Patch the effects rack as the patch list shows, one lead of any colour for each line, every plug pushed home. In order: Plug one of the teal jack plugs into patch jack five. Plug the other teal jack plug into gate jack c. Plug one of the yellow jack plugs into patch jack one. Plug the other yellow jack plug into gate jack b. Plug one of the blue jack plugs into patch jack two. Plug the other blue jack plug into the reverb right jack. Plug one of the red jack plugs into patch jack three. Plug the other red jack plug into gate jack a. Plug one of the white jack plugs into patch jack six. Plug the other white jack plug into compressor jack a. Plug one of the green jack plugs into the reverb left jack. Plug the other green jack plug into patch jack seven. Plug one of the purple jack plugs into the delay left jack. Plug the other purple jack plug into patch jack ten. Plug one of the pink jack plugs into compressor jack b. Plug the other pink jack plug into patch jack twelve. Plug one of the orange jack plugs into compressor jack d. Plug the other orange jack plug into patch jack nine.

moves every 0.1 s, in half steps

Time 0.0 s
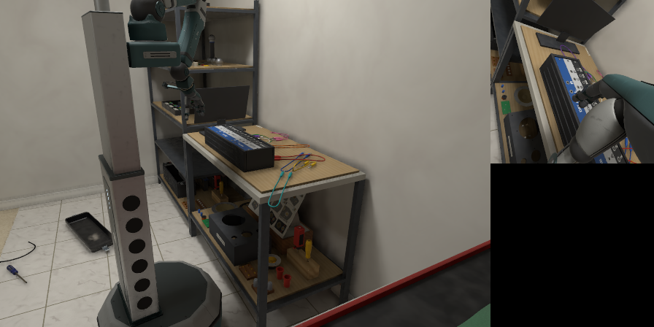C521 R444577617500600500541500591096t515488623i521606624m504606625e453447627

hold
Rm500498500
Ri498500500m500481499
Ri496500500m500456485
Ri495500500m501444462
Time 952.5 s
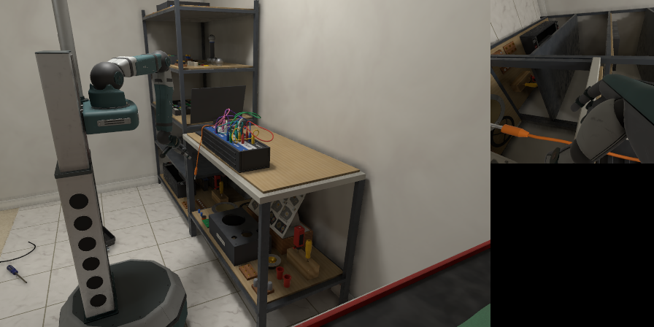C521 R424644672564571531464492593042t515507624i515585625m506543574e405518633

Rt500512500i500488500
Rt500511500i500488500
Rt500509500i500488500
Rt500509500i500495500
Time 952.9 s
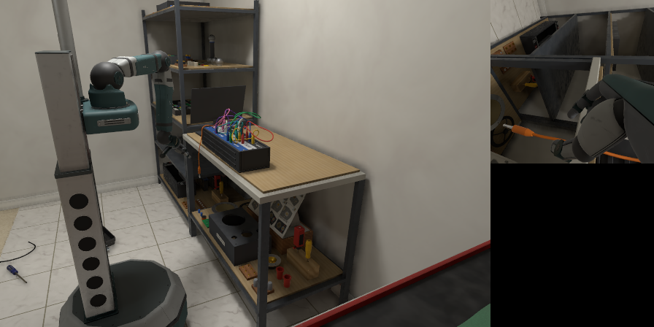C521 R424644672564571531464492593024t515519625i515572625m506543574e405518633

Rt500504500i500495500
Rt500503500
Rt500502499
Rt500512497i501488497m500500498
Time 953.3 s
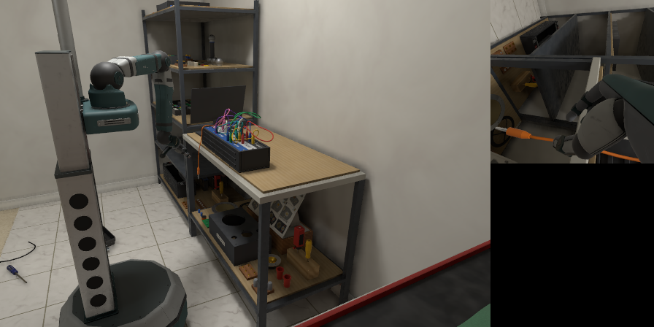C521 R424644672564571531464492593015t515525624i516566625m506543574e405518633

Rt500503499i500496499m500500499
Rt501510498i501490497m500500498
Rt500496502i499506502m500500501
hold
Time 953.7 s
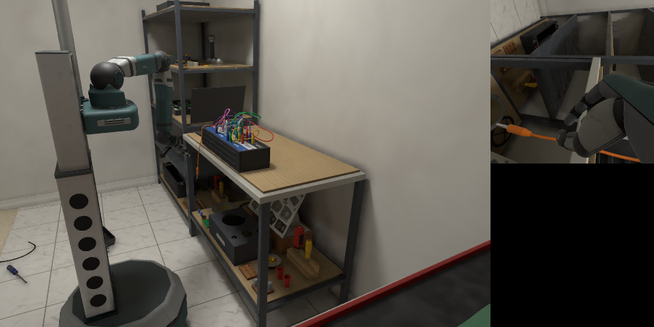C521 R424644672564571531464492593003t516533623i516558624m506543573e405518633

Ri499508502
hold
hold
hold
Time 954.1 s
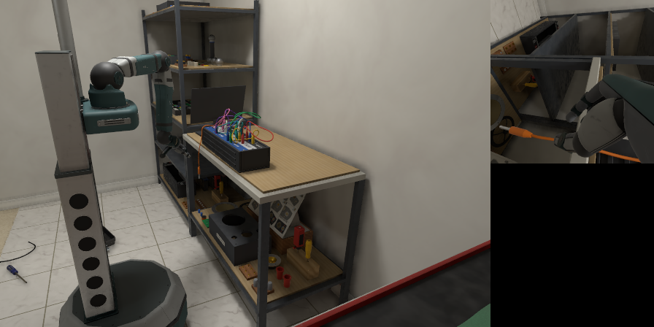C521 R424644672564571531464492593012t515528625i515566626m506543574e405518633

hold
hold
hold
hold
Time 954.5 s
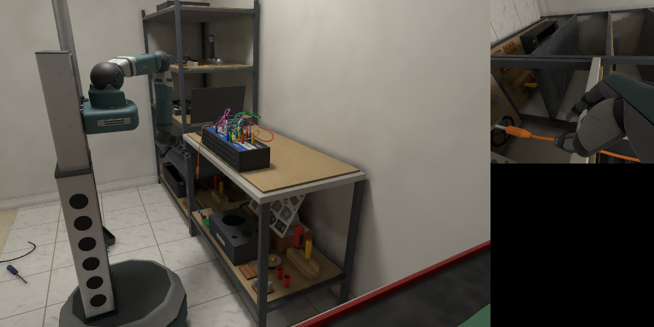C521 R424644672564571531464492593012t515528625i515566626m506543574e405518633

hold
hold
hold
hold
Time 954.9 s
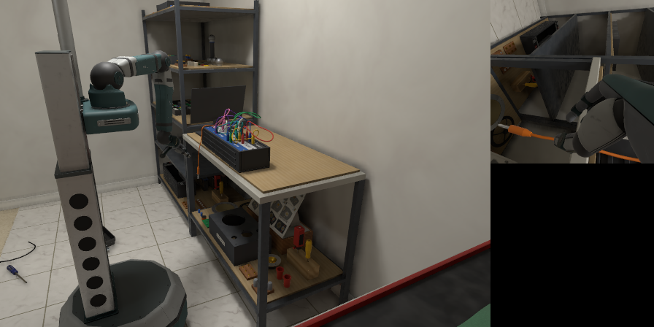C521 R424644672564571531464492593012t515528625i515566626m506543574e405518633

hold
hold
hold
hold
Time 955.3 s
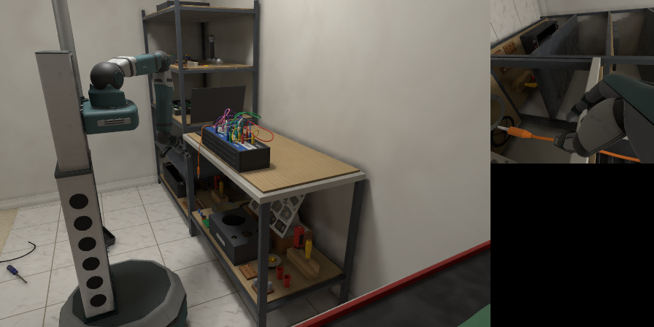C521 R424644672564571531464492593012t515528625i515566626m506543574e405518633

hold
hold
hold
hold
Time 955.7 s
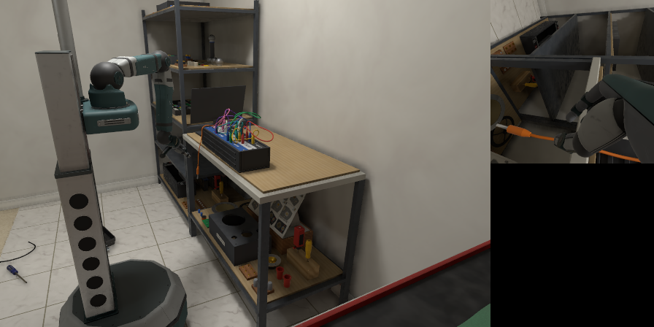C521 R424644672564571531464492593012t515528625i515566626m506543574e405518633

hold
hold
hold
hold
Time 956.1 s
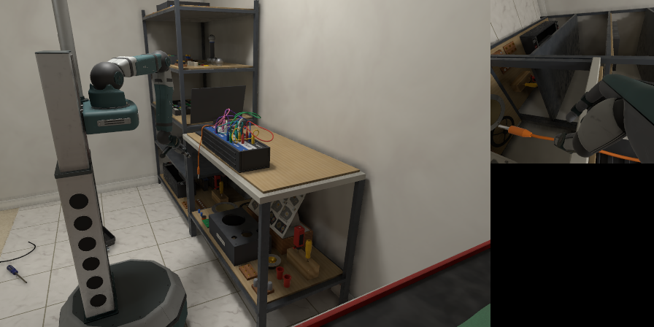C521 R424644672564571531464492593012t515528625i515566626m506543574e405518633

hold
hold
hold
hold
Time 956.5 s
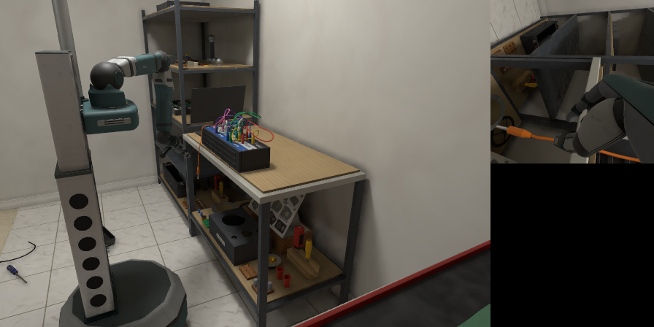C521 R424644672564571531464492593012t515528625i515566626m506543574e405518633

hold
hold
hold
hold
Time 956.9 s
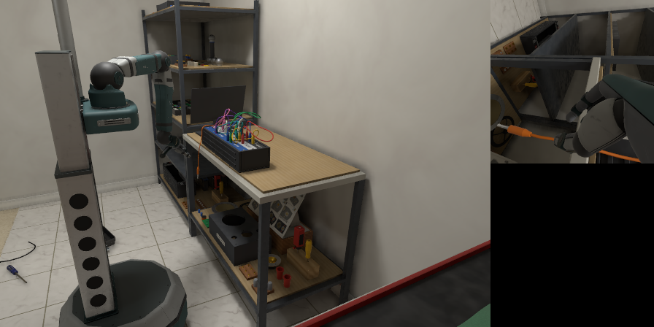C521 R424644672564571531464492593012t515528625i515566626m506543574e405518633

hold
hold
hold
hold
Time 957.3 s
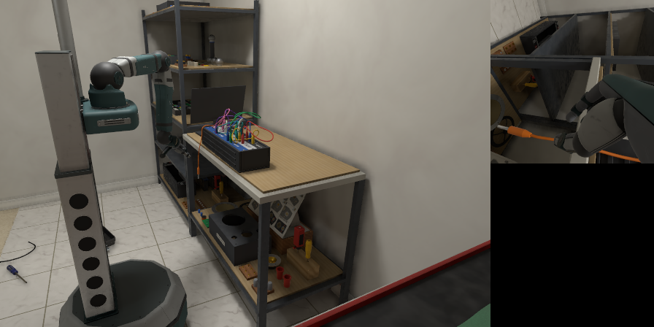C521 R424644672564571531464492593012t515528625i515566626m506543574e405518633

hold
hold
hold
hold
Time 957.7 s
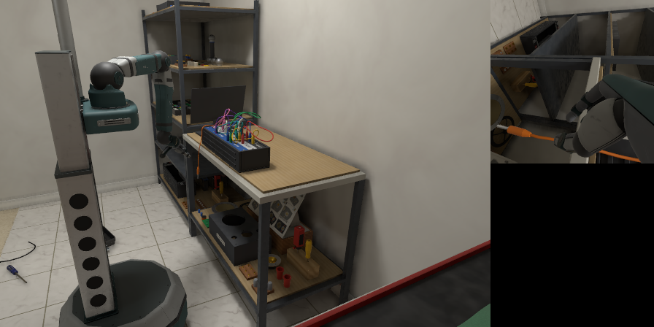C521 R424644672564571531464492593012t515528625i515566626m506543574e405518633

R506522510494504509500
R513544517486508515500
R516556520484512519500
R517556518484512519500
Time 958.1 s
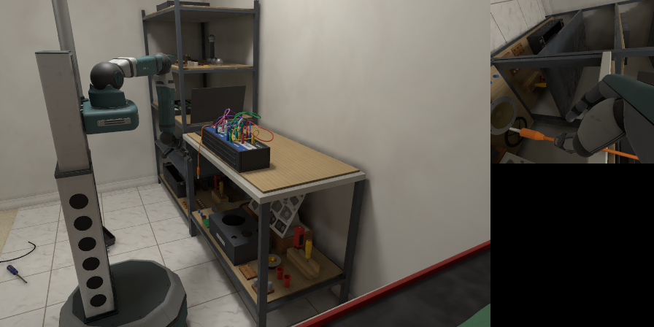C521 R425650674560577524468495595012t515528625i515566626m506543574e406521633

R517556518484512519500
R514552519484512519500
R507534514
R501512504497504505500
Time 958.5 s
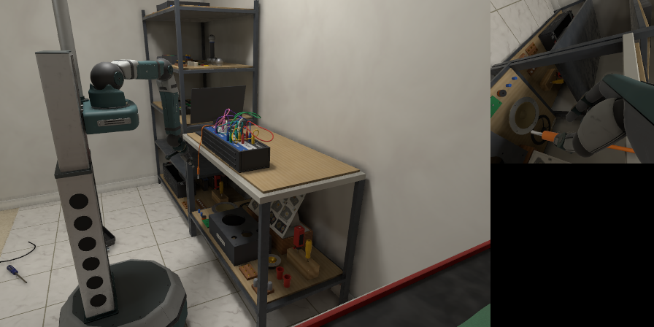C521 R429662678550586509477503597012t515528625i515566626m506543574e407527633

hold
R500498500500500500500
R504502501500500500500
R518512504499508506500
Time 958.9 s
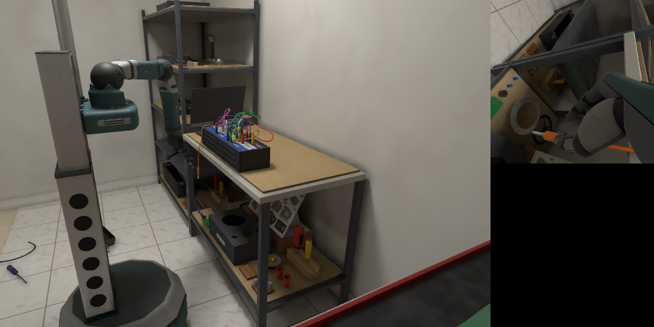C521 R428663678550586509477503597012t515528625i515566626m506543574e407527633

R533524507498514510500
R538530506496512507500
R530528502499508504500
R516516501500504500500
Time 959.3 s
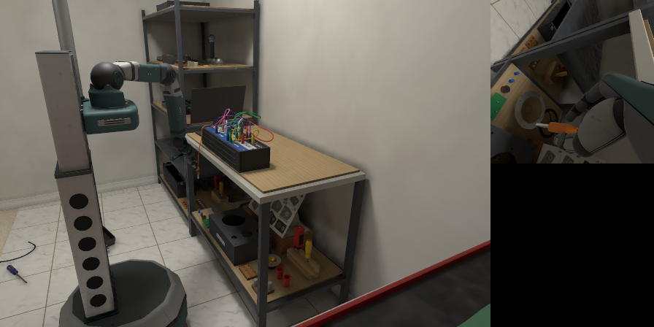C521 R435668679546589504485503599012t515528625i515566626m506543574e411532632

hold
R502500500
hold
hold
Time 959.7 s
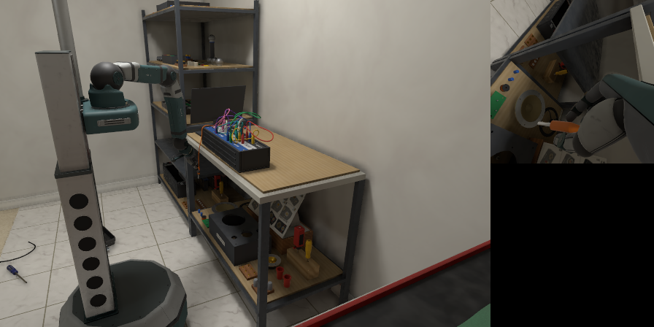C521 R436669679546589504486503599012t515528625i515566626m506543574e411533631

hold
R502500498
R504500499
hold
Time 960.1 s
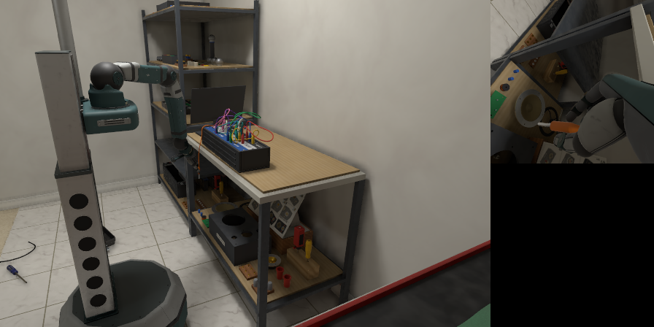C521 R436669679546589504486503599012t515528625i515566626m506543574e411534631

R502500500
hold
hold
hold
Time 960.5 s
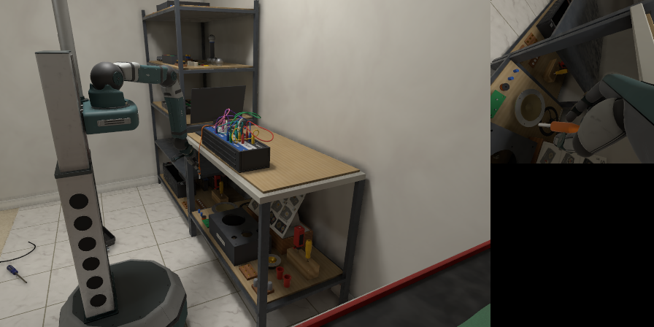C521 R436669679546588503486503599012t515528625i515566626m506543574e411534631

Rt500507500i500495500
hold
Rt500507500i500494500
Rt500506500i501494500
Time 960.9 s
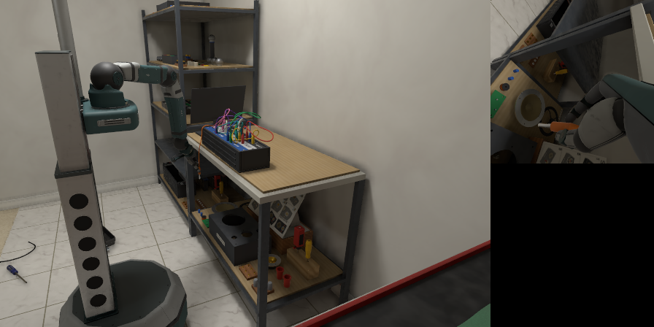C521 R436669679546588503486503599004t515534625i515562626m506543574e411534631

Rt500504500
Rt500508498i501492498
Rt501515494i502486494m500500497
Rt502522491i503479491
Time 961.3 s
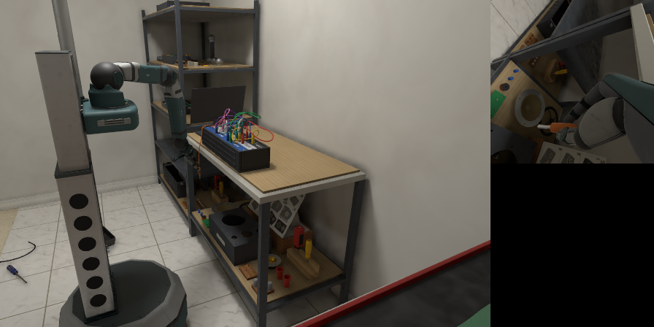C521 R436669679546588503486503599001t515536625i516559626m506543574e411534631

Ri504479491m500500497
Rm500500497
Rt501514495i502487495m500500497
Rt502510497i499489497m500500497
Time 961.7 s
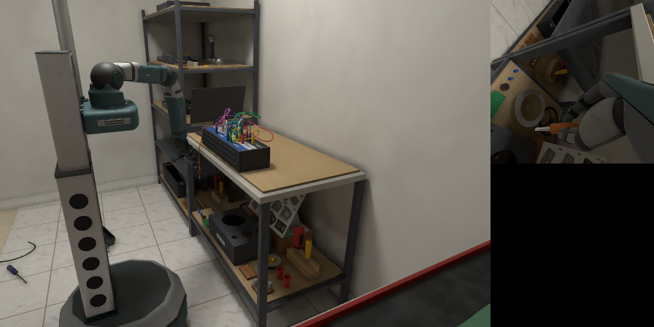C521 R436669679546588503486503599000t514537624i519558625m506544569e411534631

Rm500500497
Rt504511497m500500497
Ri502489496m500500497
hold
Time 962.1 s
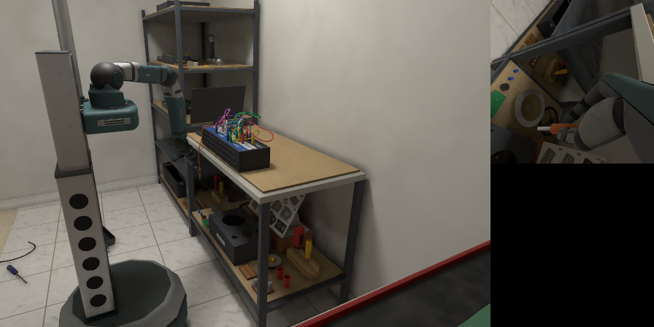C521 R436669679546588503486503599000t515536625i516559626m507544566e411534631

Rt502512496m500500497
Rt501509497i501492497m500500498
Rt500503499i500497499m500500501
Rt500499500i500501500
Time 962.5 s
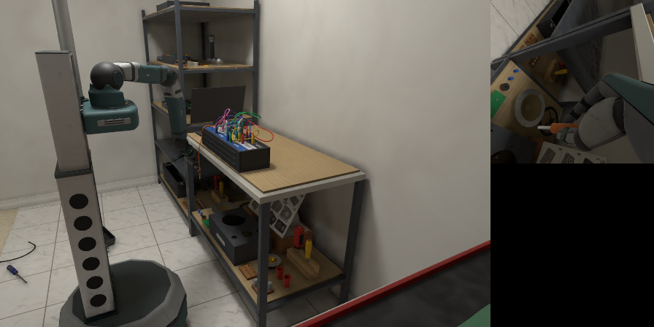C521 R436669679546588503486503599001t515536625i516559626m507544564e411534631

Rt500497500i500503500
Rt500495500i499505500
Rt500491500i499508500m500500502
Rt500494500i499505500
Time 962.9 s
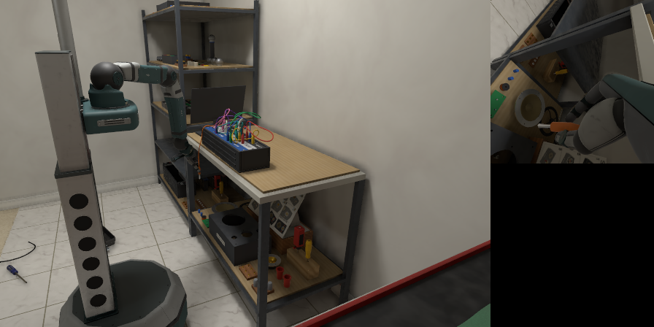C521 R436669679546588503486503599009t515530625i515564626m507544566e411534631

Ri500502500m500498504
Rm500498504
Rm500498504
Rm500500502
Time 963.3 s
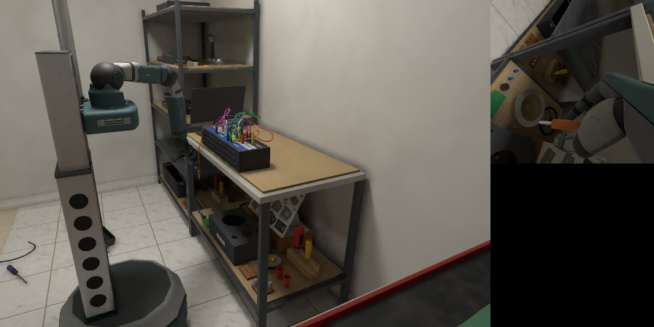C521 R436669679546588503486503599012t515527625i515567626m507541570e411534631

R498500500501494494500m500500502
R496502499503488486500m500501502
R497502497506486483500t500501500
R497502497505486485500
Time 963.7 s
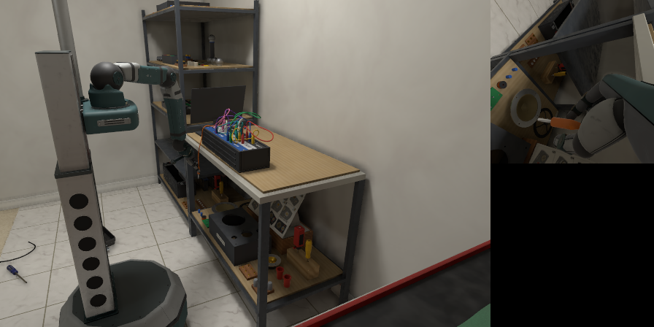C521 R436669679552585509480503598012t515527625i515567626m507542572e411535631

R498500498502492490500m499501501
R498500500501496496500
R500500500m500501501
Rm500501501
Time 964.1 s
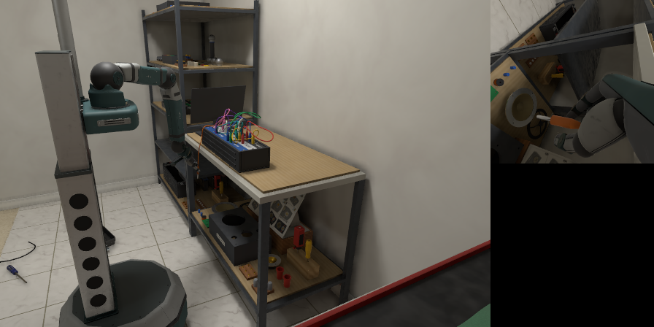C521 R436669679556582512476502597012t515528625i515567626m506543573e410536631

hold
hold
R498500502
R495500505500498500500
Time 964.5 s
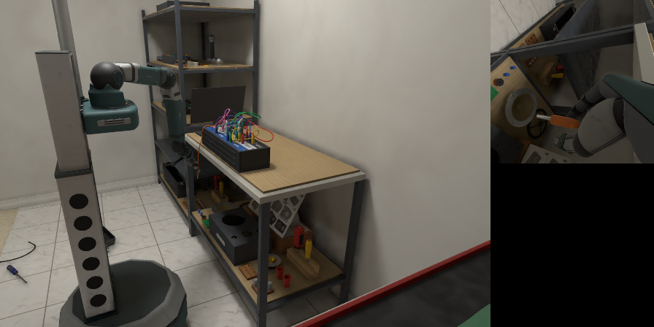C521 R436669679556582512476502597012t515528625i515567626m506543574e410536631

hold
hold
hold
Rt500506500i500494500
hold
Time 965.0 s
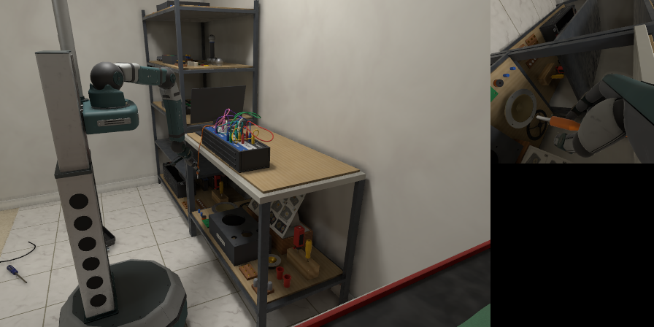C521 R435669679556582512475503597011t515529625i515566626m506543574e410536632

Rt500506500i500493500
Rt500505500i501493500
Rt500505500i501493500
Rt500504499i501495499
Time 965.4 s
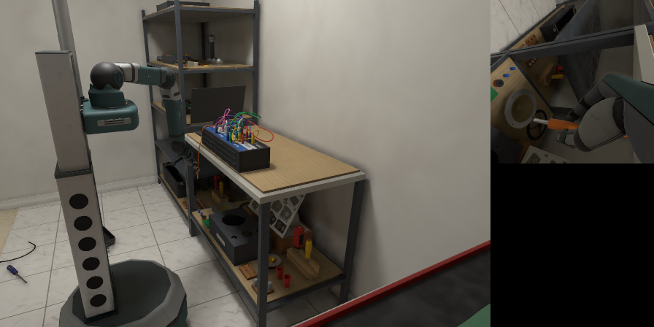C521 R435669679556582512475503597002t515534625i516559627m506543574e410536632

Rt501511496i502489495m500500498
Rt502519493i503482492m500500497
Rt503522491i504480491m500500497
Rt503522491i504479491m500500497
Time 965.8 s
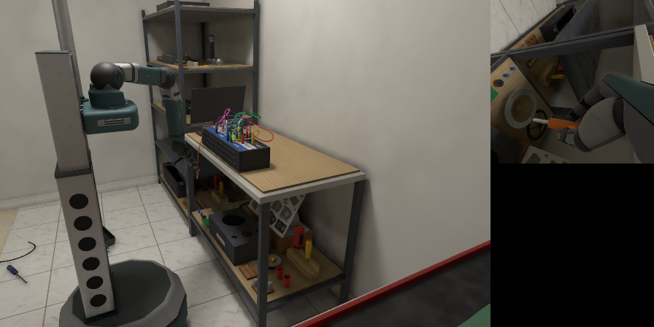C521 R435669679556582512475503597000t515536624i518557625m506544572e410536632

Rm500500497
Rt503521492i499478490m500500497
Rm500500497
Rt503522491m500500497
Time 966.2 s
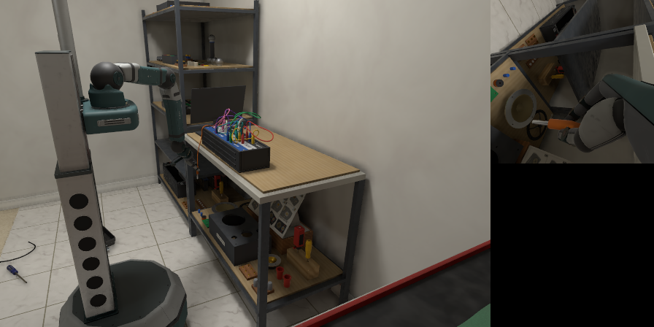C521 R435669679556582512475503597000t514537624i516557625m506544568e410536632

Rm500500497
hold
Rt503518493i503482492m500500499
Rt502506497i501494497m500499503
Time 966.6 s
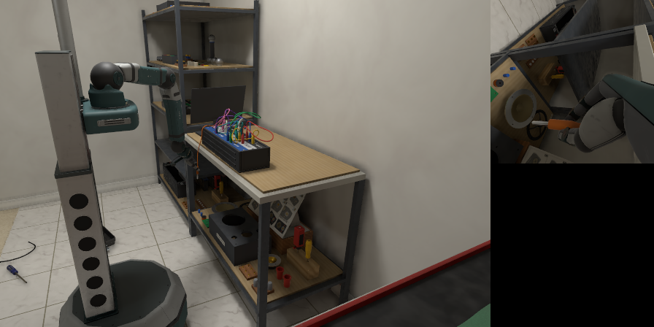C521 R435669679556582512475503597000t514537624i516557625m506544566e410536632

Rt502495500i500505500m500500508
Rt501492500i499508500m500500507
Rt501492501i499509501
Ri499506501m500500502
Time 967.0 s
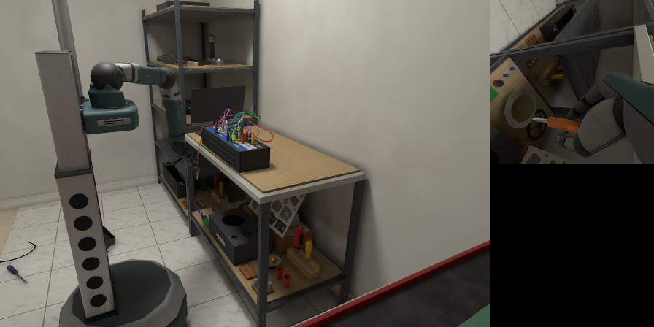C521 R435669679556582512475503597007t515531624i516562625m506544573e410536632

Rt501498500i500502500
Rm500500501
R498500500t500501500i500499500
R494500499
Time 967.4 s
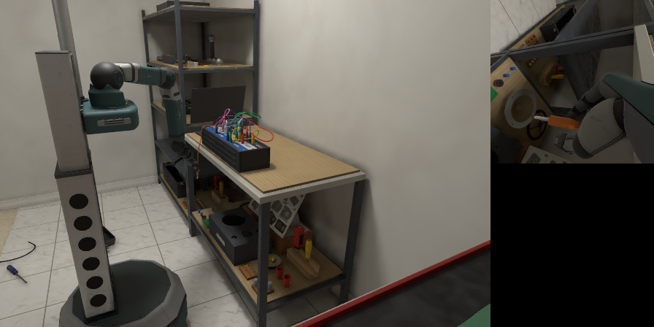C521 R435669679556582512475503597012t515528624i515565625m506544574e410536632

R494500499
hold
hold
hold
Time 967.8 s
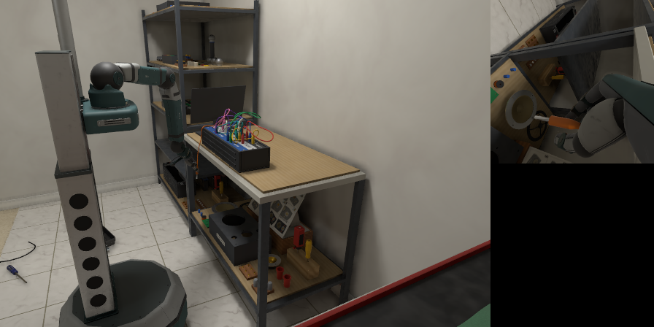C521 R434669679556582512475502597011t515529624i515565626m506544574e410536632

Rt500504500i501494500
hold
Rt500504500i501494500
Rt500504500i500494500
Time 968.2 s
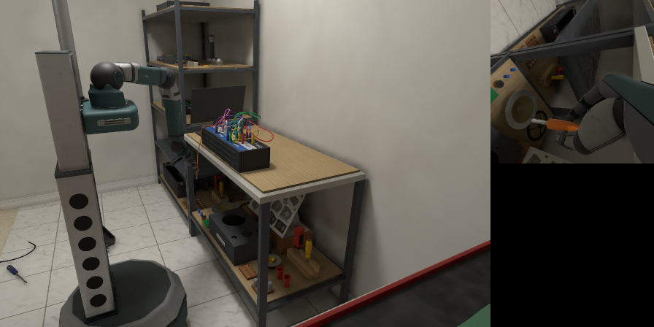C521 R434669679556582512475502597004t515532624i516559626m506544574e410536632

Rt500504500i500494500
Rt500502500i500496499
Rt500507497i501491496m500500498
Rt501513495i502488494m500500497
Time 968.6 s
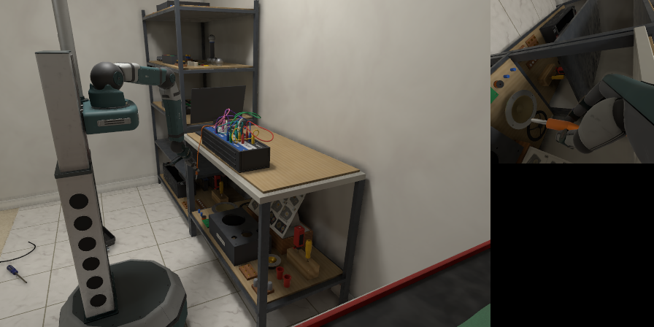C521 R434669679556582512475502597001t515534624i516556625m506544573e410536632

Rt501514495i502488495
Rt501514496i502488496m500500497
Ri502486495m500500497
Rm500500497
